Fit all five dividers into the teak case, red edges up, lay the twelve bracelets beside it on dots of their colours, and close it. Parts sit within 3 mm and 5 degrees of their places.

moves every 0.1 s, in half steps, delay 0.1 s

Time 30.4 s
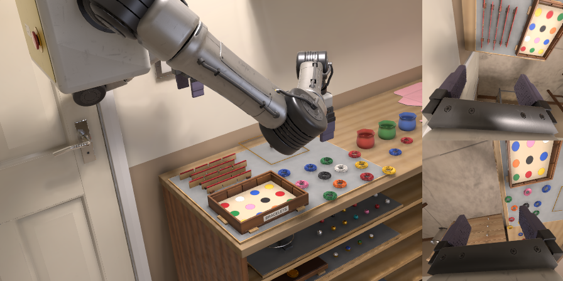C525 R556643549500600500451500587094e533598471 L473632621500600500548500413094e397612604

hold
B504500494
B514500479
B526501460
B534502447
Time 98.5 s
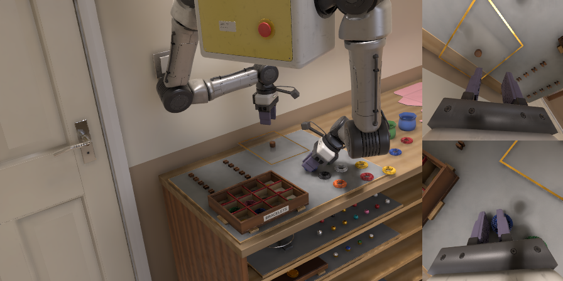C525 R561709622434573517525501597018e587644539 L535682661500600500456500410040e459635632

R500500500500498500500
hold
hold
hold
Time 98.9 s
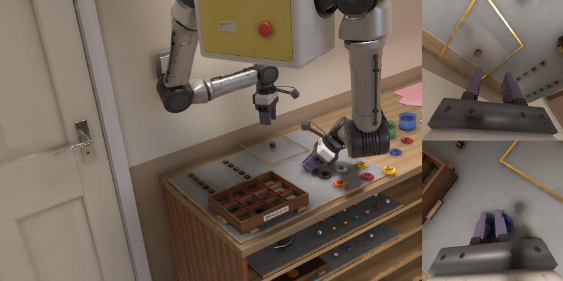C525 R561709622434573517525500597013e587644539 L535682662500600500456500410040e459635632

hold
R496468496
R488438492497500500500
R466428477494500500500
R442440463491500502500
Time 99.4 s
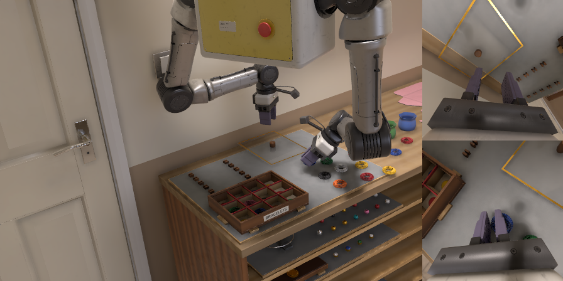C525 R560701621434574516525501597013e587645536 L535682661500600500456500410040e459635632

R422462450487500504500
R413480446487500504500e462500461
R411494446487500504500
R412502445487500504500
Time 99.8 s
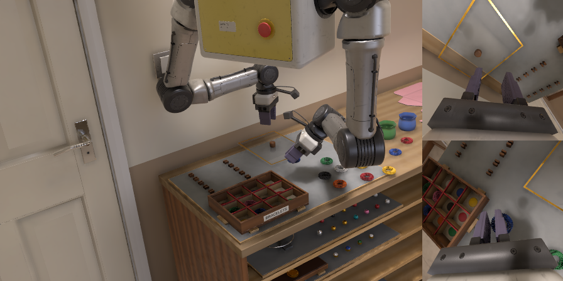C525 R544694611433573510525509596013e580645527 L535682661500600500456500410040e459635632

R412506445486500505500
R412504445486500505500
R416504446486500505500
R420504448487500504500
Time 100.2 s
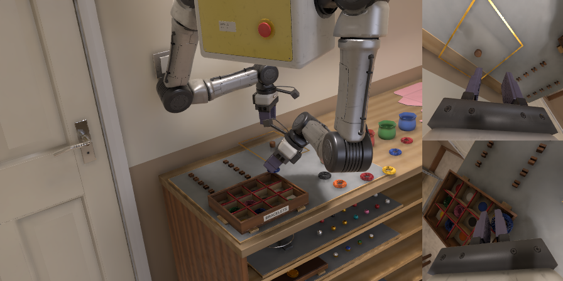C525 R526695600431572503525520595013e571644520 L535682662500600500456500410040e459635632

R430504456489500502500
R444504465491500502500
R468502480
hold
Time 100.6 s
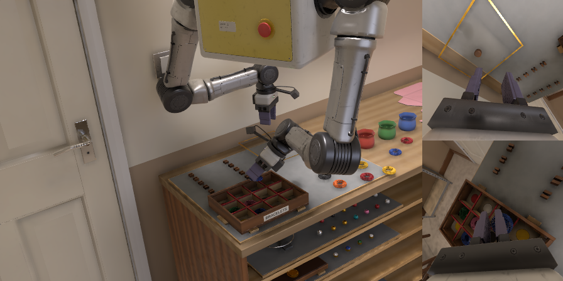C525 R512696591429571498524527593013e562642515 L535682662500600500456500410040e459635632

hold
hold
R500522500
R497542500499498501500
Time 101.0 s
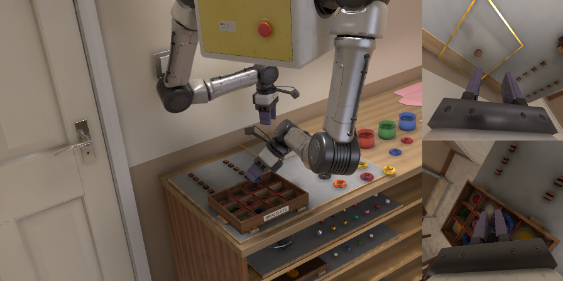C525 R512696591429570498524527593013e561641515 L535682662500600500456500410040e459635632

R499544501
R500532503500500500510
R500518500501502499505
R501506499500500500500
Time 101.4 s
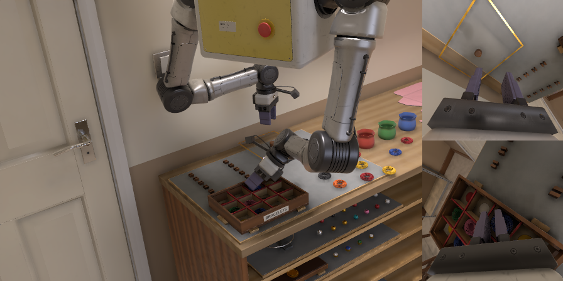C525 R512704591429570497523528593013e562642518 L535682662500600500456500410040e459635632

hold
hold
hold
R499500499
hold
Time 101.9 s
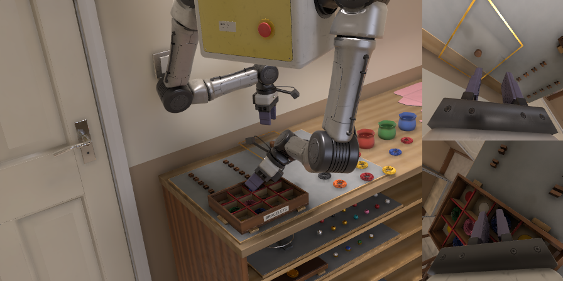C525 R512705591429570497523528593018e562642518 L535682661500600500456500410040e459635632

hold
hold
R503462500501500499500e508498488
R516430499
R551434494506500497500
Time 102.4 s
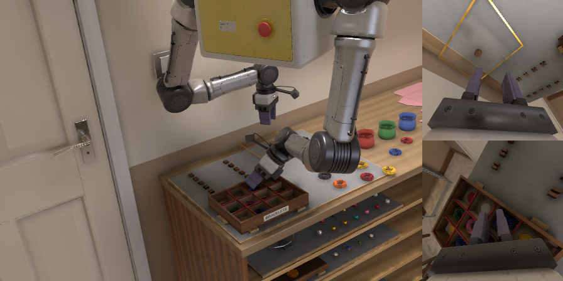C525 R512700591429570497523527593018e562642517 L535682662500600500456500410040e459635632

R590464489510500496500
R614488486513500496500
R619500489513500496500
R619506489513500496500
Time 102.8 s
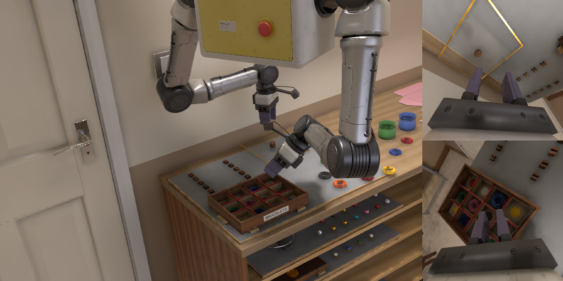C525 R531693589431572503524520595018e571641509 L535682661500600500456500410040e459635632

R618506487514500495500
R618508487514498495500
R617512489514498498500
R615518490514500498500
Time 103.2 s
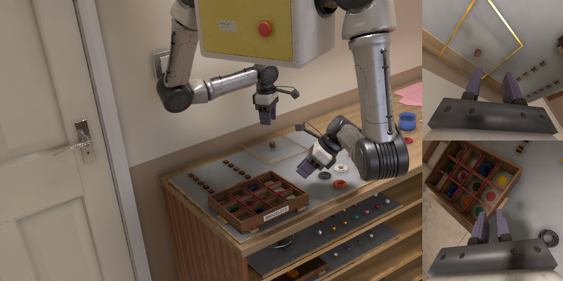C525 R555694586433574509524509597018e586640503 L535682661500600500456500410040e459635632

R608524488511502498500
R585534490510500499500
R558540493507500499500
R528530499504500499500
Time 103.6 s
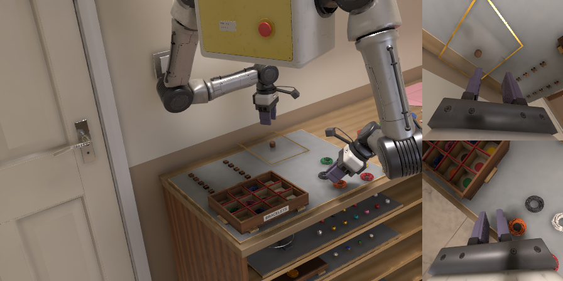C525 R575700584433573516524501597018e597638501 L535682661500600500456500410040e459635632

R510512499
hold
hold
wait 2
R497500500
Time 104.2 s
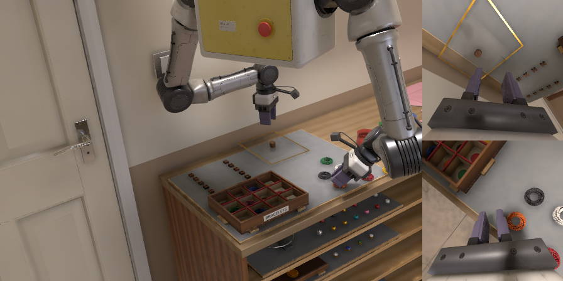C525 R577703584434573517524500597018e599638501 L535682661500600500456500410040e459635632

hold
hold
hold
R508506530
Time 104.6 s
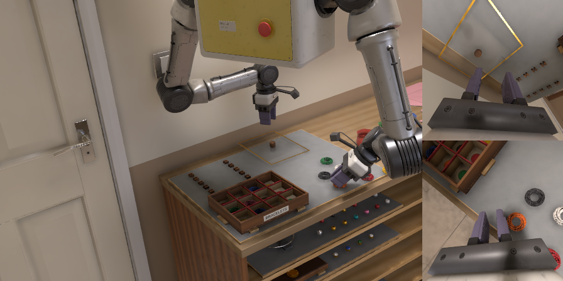C525 R577703584434573516524500597018e599638501 L535682662500600500456500410040e459635632

R516514556
R513528553
R506538522500502500489
R500530497
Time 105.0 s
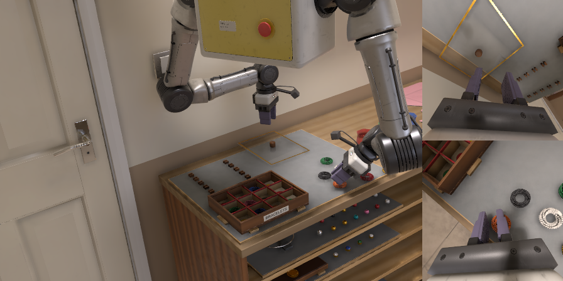C525 R579707592434573517524500597018e599640509 L535681662500600500456500410040e459635632

R500512497500500500500
hold
hold
hold
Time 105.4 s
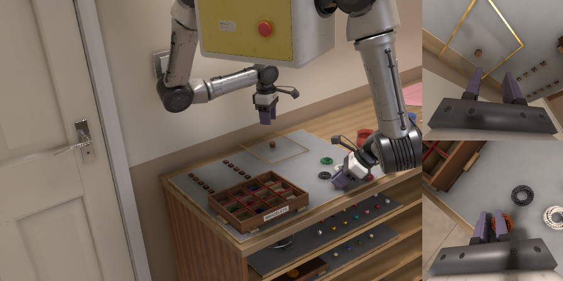C525 R579709592434573517524500597013e599641511 L535682662500600500456500410040e459635632

hold
hold
hold
R496468498
R486438494497500500500
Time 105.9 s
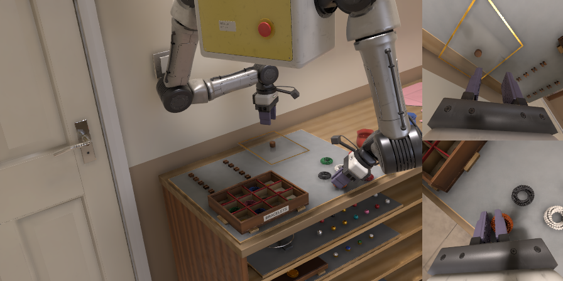C525 R579709592434573517525500597012e599641511 L535682662500600500456500410040e459635632

R464430481494500500500
R436442469491498502500
R415460461489500502500
R407480457487500504500
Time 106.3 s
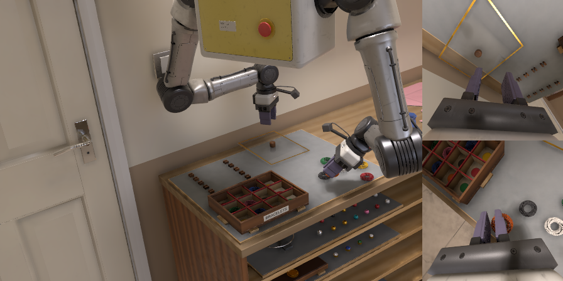C525 R570696588434574513524504597012e597639504 L535682662500600500456500410040e459635632

R406494456486500505500
R406502453486500505500
R407504455486500502500
R407506455486500502500
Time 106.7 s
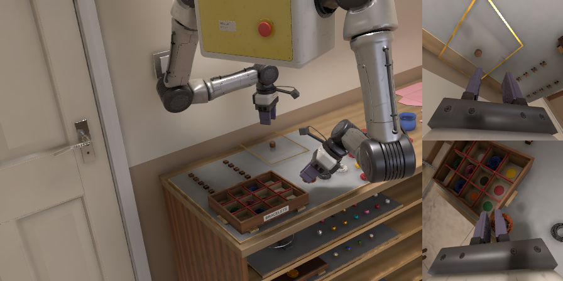C525 R551695578432573506524515596012e587638498 L535682662500600500456500410040e459635632

R409506456487500504500e457494482
R413504458488500505500
R425504462488500505500
R441502470490500504500
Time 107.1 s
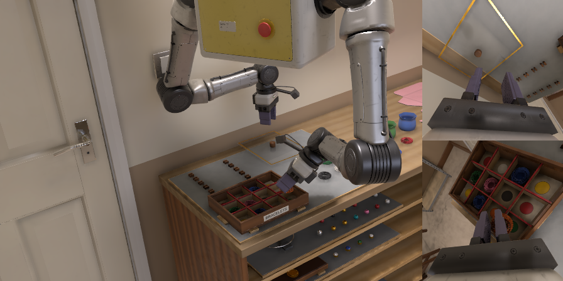C525 R532696569430571499524524594012e578637494 L535682661500600500456500410040e459635632

R465502486
R490500495
hold
hold
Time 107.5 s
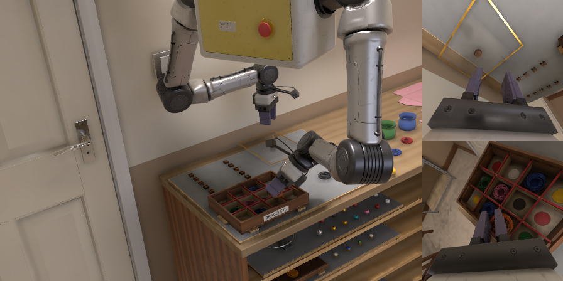C525 R526696567429570497523527593012e573636492 L535682662500600500456500410040e459635632

hold
hold
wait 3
R500522500
R500542500
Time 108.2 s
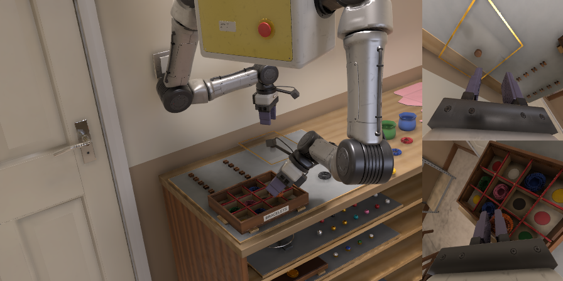C525 R526696567429570497523528593012e573636492 L535682662500600500456500410040e459635632

R500544500
R501532501500502500510
R503518500500502500506
R501508499500500500500
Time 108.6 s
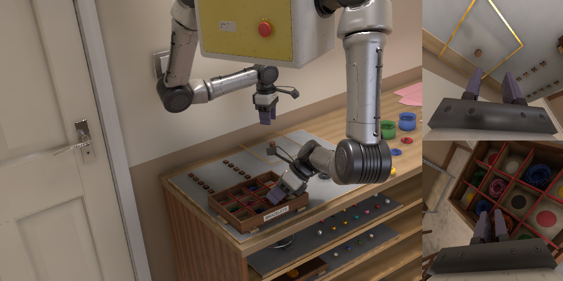C525 R526704567429570497524528593012e573637495 L535682662500600500456500410040e459635632

hold
hold
hold
hold
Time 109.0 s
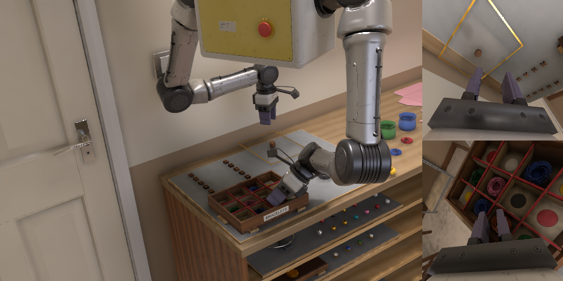C525 R527705566429570497524528593018e573637495 L535682662500600500456500410040e459635632

hold
R503462503
R511428509501500499500
R540434532507500496500
R572464556514500495500
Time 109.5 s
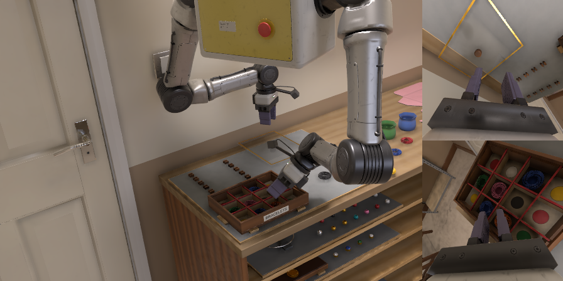C525 R528696568429571498524527593018e573636493 L535682661500600500456500410040e459635632

R591488574517500495500
R594500574517498495500
R592508571517498495500
R592510571517500495500
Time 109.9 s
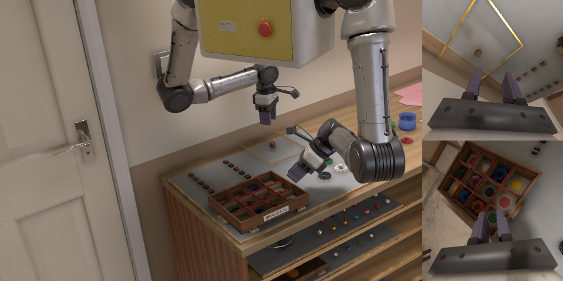C525 R546694582432573506524515596018e582639499 L535682661500600500456500410040e459635632

R592516571516502496500
R586524568516500496500
R567536553513500499500
R545542535510500499500
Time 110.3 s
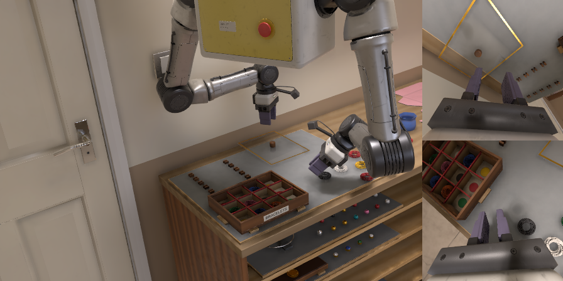C525 R564698596434574514524503597018e591641509 L535682662500600500456500410040e459635632

R520532517
hold
hold
R501500499
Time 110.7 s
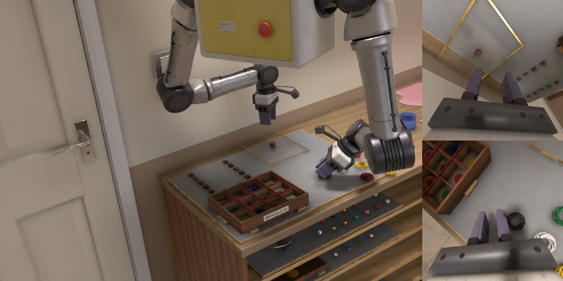C525 R568703599434573517524500597018e594642514 L535682662500600500456500410040e459635632

R501500499
hold
R504502516
R511510544
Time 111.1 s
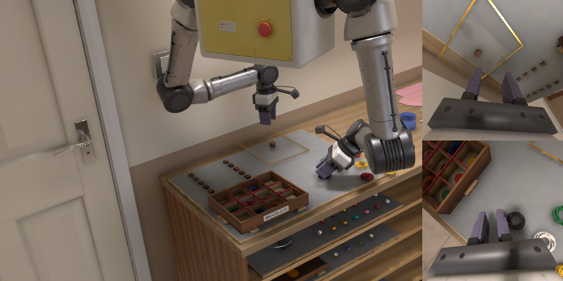C525 R569703599434573517524500597018e594642514 L535682661500600500456500410040e459635632

R513522553
R508536533500502500500
R503536506500502500489
R499520496500500500500
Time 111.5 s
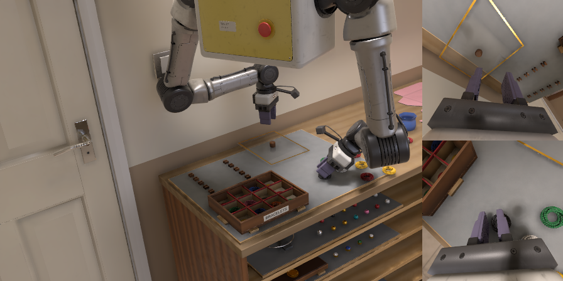C525 R571708607434573517525500597018e594644523 L535682662500600500456500410040e459635632

R500504500
hold
hold
hold
hold
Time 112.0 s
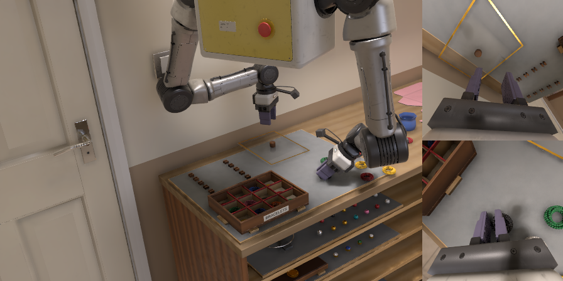C525 R570709607434573517524500597013e594644524 L535682662500600500456500410040e459635632

hold
R496468498
R488438492497500500500
R464428478494500500500
R438442467491500502500e483496461
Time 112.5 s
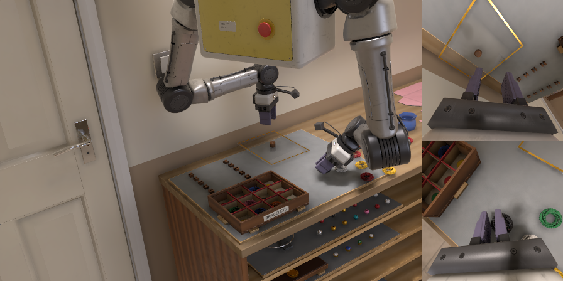C525 R569701606434574516525501597013e594643521 L535682662500600500456500410040e459635632

R417462456487500504500e471498462
R410480452487500504500
R409494450487500504500
R409500450486500502500
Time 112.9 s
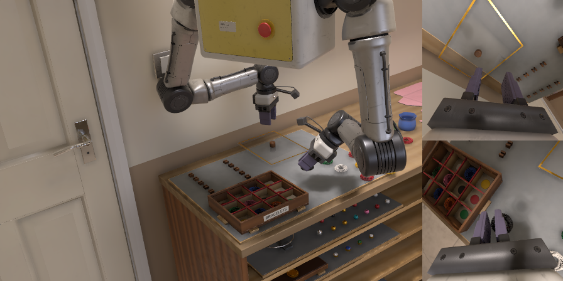C525 R552694597433573510525509596013e588643513 L535682661500600500456500410040e459636632

R409504450484498504500
R407504452486500505500
R412506451487500504500
R416506452487500504500
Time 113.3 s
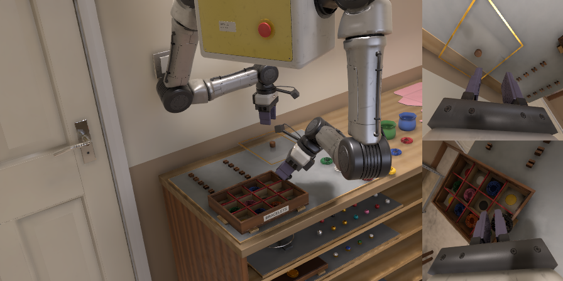C525 R534695587431572502524520595013e578642508 L535682662500600500456500410040e459636632

R428504460488500505500
R442504469491500505500
R467502481
hold
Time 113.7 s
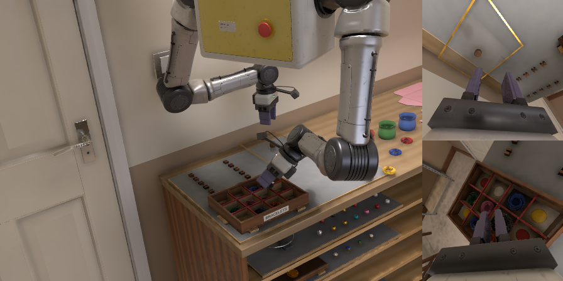C525 R520696579429570497523527593013e569640504 L535682662500600500456500410040e459636632

hold
hold
hold
R500520500
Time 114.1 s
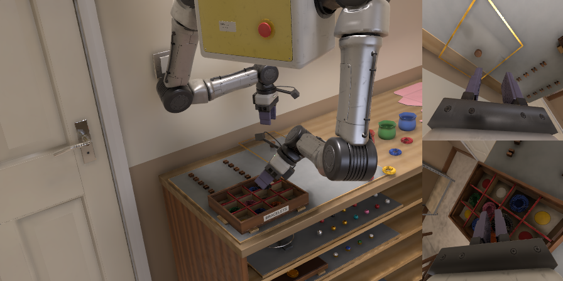C525 R519696579429570497523527593013e568640503 L535682662500600500456500410040e459636632

R500540500
R501544501
R501534501499502499510
R500518500499500499505
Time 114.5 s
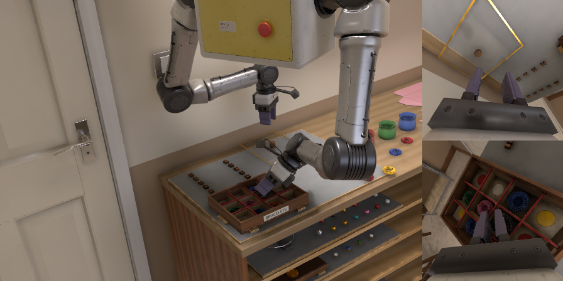C525 R519703579429570497523528593013e568640505 L535682662500600500456500410040e459636632

hold
hold
R500500500
hold
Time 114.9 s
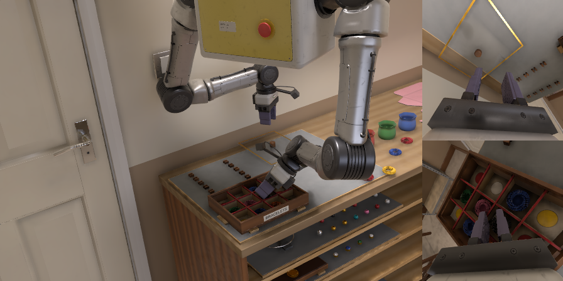C525 R519705579429570497523528593018e568640506 L535682662500600500456500410040e459636632

hold
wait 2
R501464501
R508434506503500500500
R534436526506500497500e524502497
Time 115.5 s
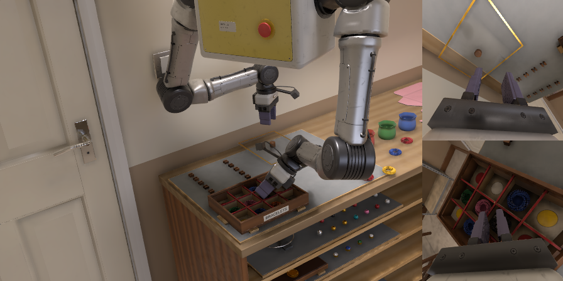C525 R519702579429570497524528593018e568640506 L535682662500600500456500410040e459636632

R563460548509500498500
R583482568510500496500
R586496571511500498500
R585504569511500498500
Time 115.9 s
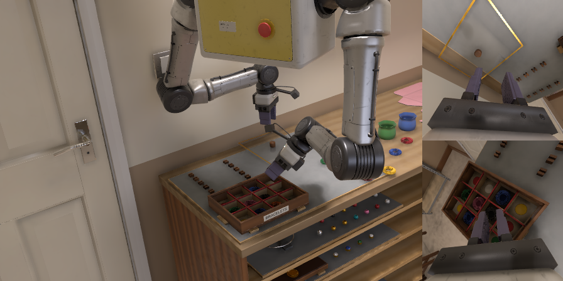C525 R530693587430572501524522594018e574642508 L535682662500600500456500410040e459635632

R586504568513500496500
R586506568512500495500
R586506568513500496500
R583508568511500498500
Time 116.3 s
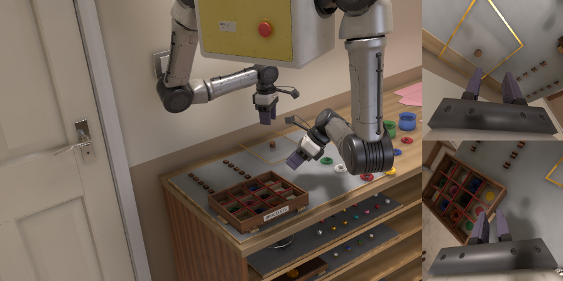C525 R548694601432573507524513596018e583644518 L535682661500600500456500410040e459635632

R585510566511500498500
R583516568511500498500
R578524562511500498500
R561534550509500498500
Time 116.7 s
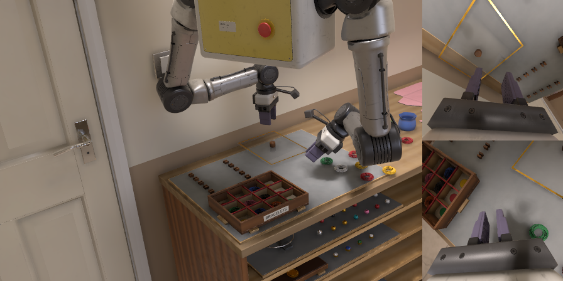C525 R565696615433573513524505597018e592644530 L535682662500600500456500410040e459635632

R542538532507500499500
R520526517
hold
R500502500
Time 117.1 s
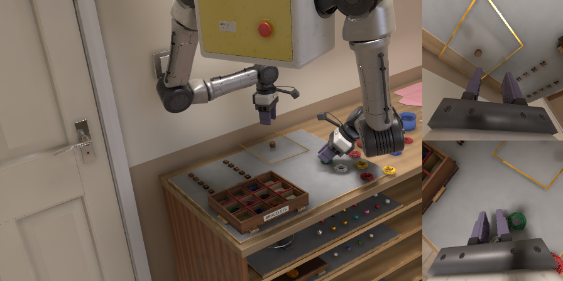C525 R575702623433573516524500597018e596644538 L535682662500600500456500410040e459635632

hold
R501502504
R507506531
R512512554
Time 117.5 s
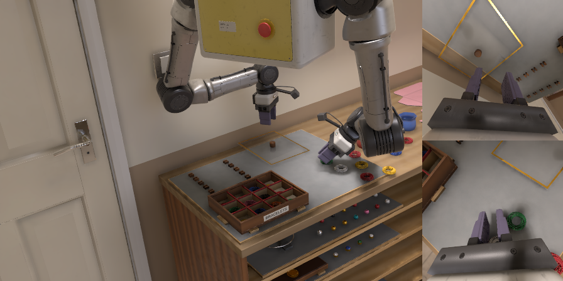C525 R575703623434573517524500597018e596644538 L535682661500600500456500410040e459635632

R511526547
R505538520499502499489
R501532499499502499500
R499514499500500500500
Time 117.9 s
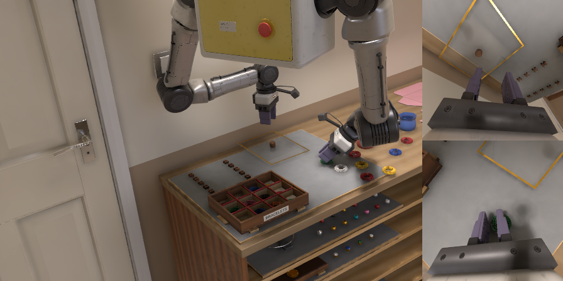C525 R577708631434573517525500597018e596642549 L535682662500600500456500410040e459635632

hold
R501500501
hold
hold
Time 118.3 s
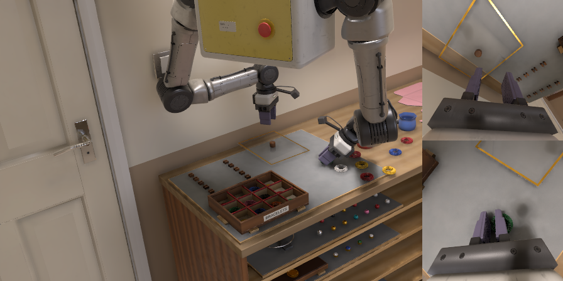C525 R577709631434573517525500597013e596642550 L535682662500600500456500410040e459635632

hold
hold
R496462493
R488428481497500500500
R470422455493500501500
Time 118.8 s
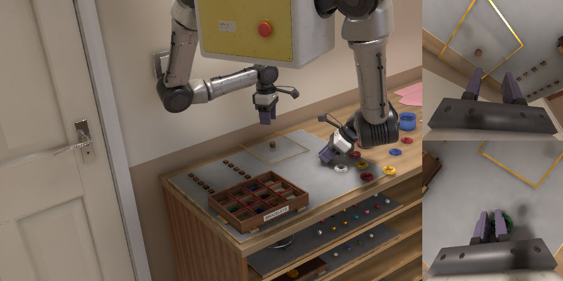C525 R576704631434573517525500597013e596642548 L535682662500600500456500410040e459636632

R451444428489500502500e491508419
R436466409487500504500
R434486401487498504500
R433498399487498504500
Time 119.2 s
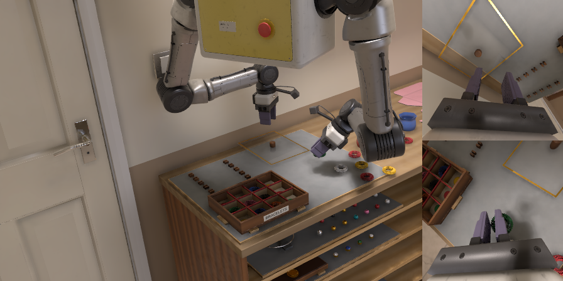C525 R566694616433574511525507597013e594644532 L535682661500600500456500410040e459635632

R434504401487500504500
R434506401486500505500
R435506402486500505500
R437504404487500504500
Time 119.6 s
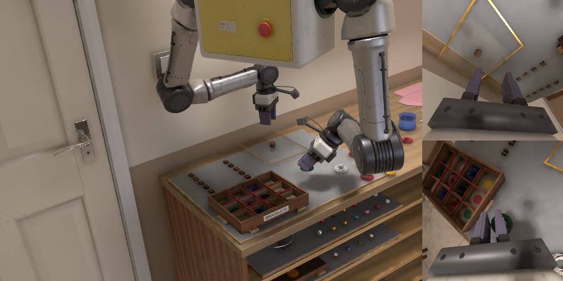C525 R553695595431573504524517595013e588643515 L535682661500600500456500410040e459635632

R436504406487500504500
R446506417488500505500
R456504434490500504500
R476502465
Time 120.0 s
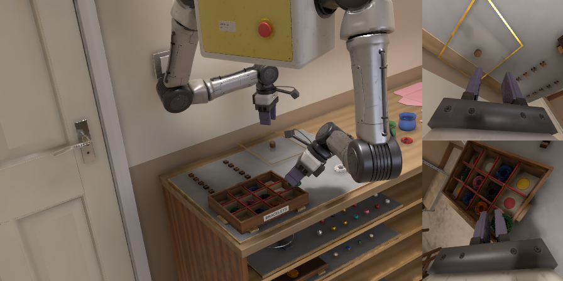C525 R541696577429571498524526594013e581640501 L535682661500600500456500410040e459635632

R491500487
hold
hold
R500522500
